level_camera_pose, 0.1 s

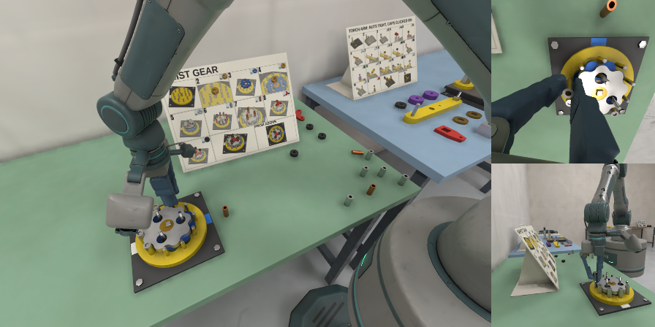R -201 430 330, 0 100 -2, 13 -2 -99, 14. Camera 499, -2 69 72, 100 4 0
R450608332500600498513498401014

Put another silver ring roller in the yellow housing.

R449609332500600498513498401009
